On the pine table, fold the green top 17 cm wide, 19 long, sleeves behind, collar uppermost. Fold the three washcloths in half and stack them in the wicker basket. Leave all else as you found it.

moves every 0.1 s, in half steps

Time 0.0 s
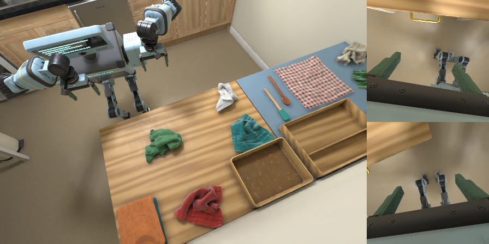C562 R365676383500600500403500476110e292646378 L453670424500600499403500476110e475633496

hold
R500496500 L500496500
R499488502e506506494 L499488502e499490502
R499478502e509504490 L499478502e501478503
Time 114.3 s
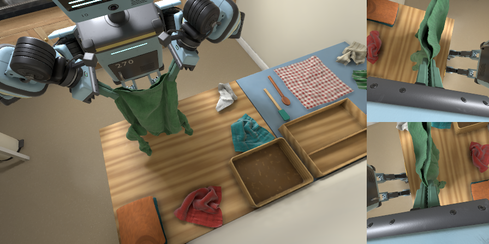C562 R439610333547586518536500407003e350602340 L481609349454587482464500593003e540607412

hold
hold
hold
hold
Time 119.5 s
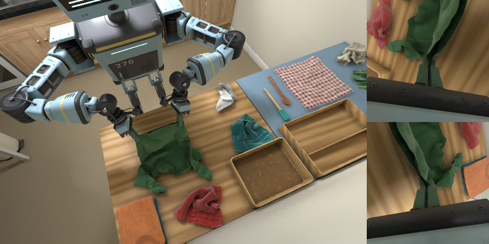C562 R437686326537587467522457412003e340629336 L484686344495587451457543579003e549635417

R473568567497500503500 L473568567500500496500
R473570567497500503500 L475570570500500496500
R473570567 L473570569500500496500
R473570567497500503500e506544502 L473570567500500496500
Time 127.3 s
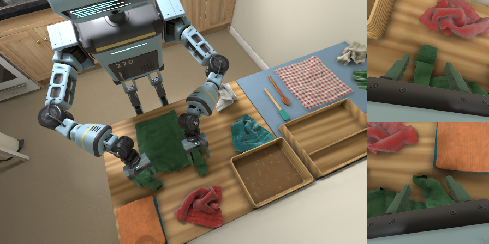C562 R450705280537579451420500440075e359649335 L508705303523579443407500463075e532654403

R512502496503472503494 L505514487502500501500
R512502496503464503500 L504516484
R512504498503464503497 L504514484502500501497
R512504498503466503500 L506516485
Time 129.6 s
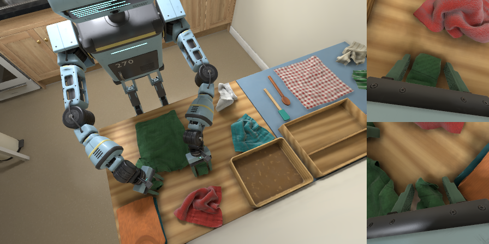C562 R460720277552584484471500404060e378657339 L512721292521581445407500464072e519661396

hold
hold
hold
R500500500500500500482 L501506498503500499479
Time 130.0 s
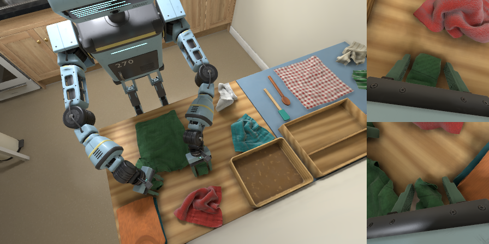C562 R460720277552584484471500404060e378657339 L512721292521581445407500464071e519661396

R500500500500500500465 L501506498502500501460
R501502498 L506508502501498498466
L507508503
R502500501500500500490 L504508501501500498490
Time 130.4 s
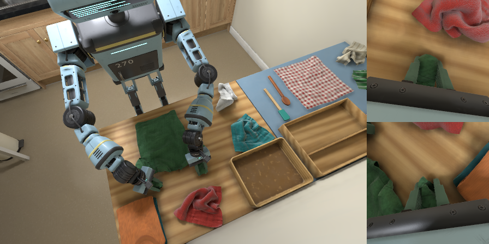C562 R460720277552584484471500404018e378657339 L511721292521580444407500464027e518661395

R500500500500500500490 L506508502503500499490
R501500498500500500497 L507508503503500499490
hold
L508508501501498498497
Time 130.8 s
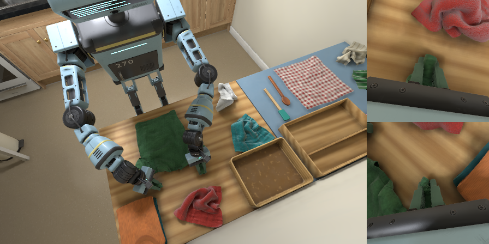C562 R460720277553584484471500404012e378657339 L511721292521581445407500464017e518661396

hold
hold
hold
R501502498500500500494 L506508500503500499493
R500502500500500500494 L506508500503500499493
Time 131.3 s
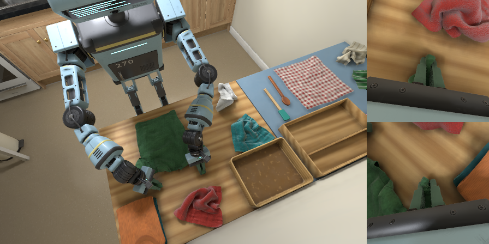C562 R460720277553584484471500404012e378657339 L511721292521581445407500464006e518661395

R502502501500500500494
L507508503501498498495
R501500498
hold
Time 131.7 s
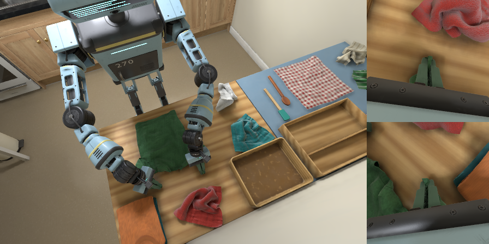C562 R460720277553584484471500404004e378657339 L511721292521580444407500464004e518661396

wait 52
R502502501
hold
hold
hold
R493486501498498506500 L511492511506506496500
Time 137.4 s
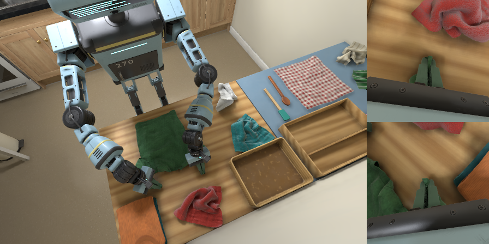C562 R460720277553584484471500404004e378657339 L511721292521580444407500464004e518661396

R485470505495498513500 L516476519512514492500
R480458507494498515500 L513462520512520492500e534468507
R477460510494496515500e474462485 L509460521512520492500
R475462507492496514500e475462488 L511462522513520490500
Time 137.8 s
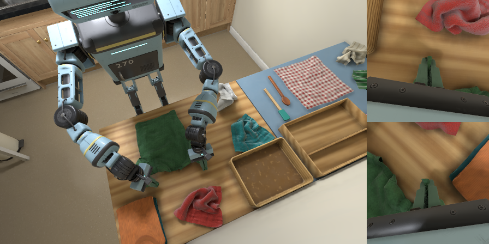C562 R456713278545588482474493404004e372651336 L514715296520583449403508476004e525656397

R478462506492496514500e480464490 L511462522514520493500
R480464507494498515500 L512462520512520492500
R478464506495496513500 L513464522512520492500
R471470508497490512500 L512470524512522492500
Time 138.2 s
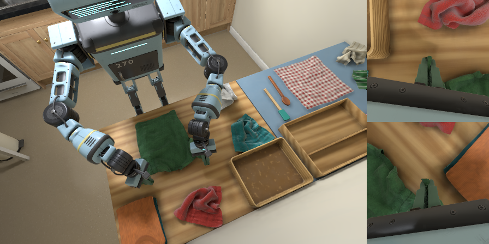C562 R452704280536591478477485404004e368644334 L516706301519586453402517492004e530650400

R459480505499486508500 L512480529513526494500
R455486504500484506500 L512484530514530497500
R454486503500484506500 L513482531514530497500
R455484504502484507500 L515484532512530496500
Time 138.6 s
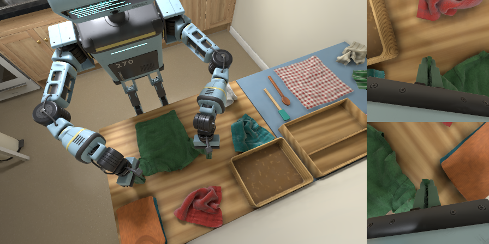C562 R442701280533592480489483402004e360641334 L519702307513590459403520514004e535647403

R455484504502484507500 L513484531512530498500
R455486504501484509500 L513482531512528498500
R455486504499484508500e467484502 L513482531512528496500
R455486504500484506500e467482502 L515484532512530496500
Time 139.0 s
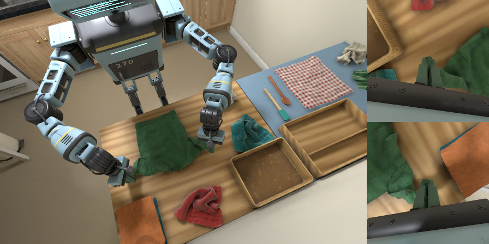C562 R434698281530594484500483401004e353639334 L522699313507593463408520533004e540644408

R454484503501484507500 L513484531512530496500
R453484505501484507500 L515482532512528496500
R455486504500484506500 L513486531512530496500
R458500507502486505500 L513498531509530499500
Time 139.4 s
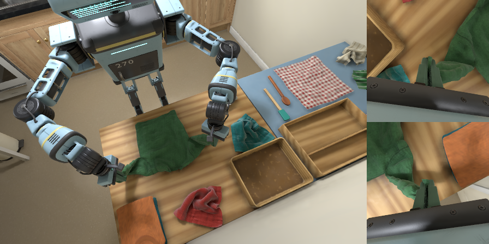C562 R424694282527595487513483402004e346636335 L525695320503596471418519554004e544641411

R464512509504490501500 L513510531505528504500e520498525
R464518509506490500500 L515518532504528506500
R466516510504490500500 L513516531504530506500
R465516507504490501500 L513516531501530507500
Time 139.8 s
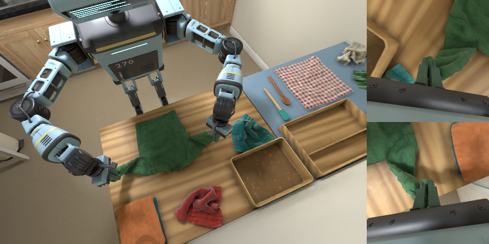C562 R415697284527596493522487403004e340638336 L528698328494597475433515573004e548642417

R464518509504490501500 L513516531501528507500
R464516509506490500500 L513516531502528505500
R464516509506488500500 L513516533504528506500
R464516509504488500500 L515516532504528506500
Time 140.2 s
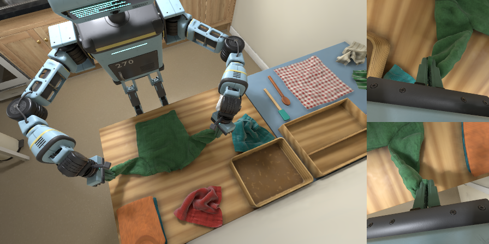C562 R407700286527596498530490405004e335639338 L531701334485597479450511586004e551644422

R467516508504490500500 L514516529502528505500
R479510504 L507510520501518503500
hold
R500500500 L500500500
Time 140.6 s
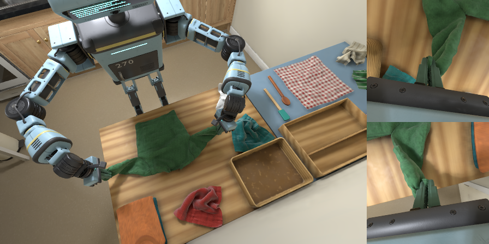C562 R403702287527596502534492406004e332641339 L533703339480596482461509592004e552646425

hold
hold
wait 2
R491506516498496499500 L496504516500504500500
R484512530497492501500e469496513 L489510532498508499500
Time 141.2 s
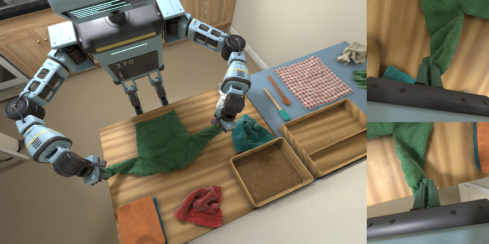C562 R401704289527596501536491407004e331641340 L533704340480596483463509592004e553646426

R479514537497490501500e466496515 L488512541498510499500
R482512536498490499500e468498515 L487512538498510499500
R482516536498490499500 L490514537498510499500
R482516536498492499500 L489514539498510499500
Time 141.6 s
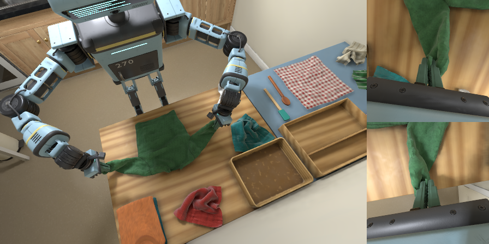C562 R398706296527596501542489410004e323640343 L530706348480596482469511594004e556646433

R481516538498492499500 L486514540500510500500
R482512536498490499500 L487512538500510500500
R482514536498490499500 L489512539498510499500e512494530
R482514534498492499500 L488512536498508499500
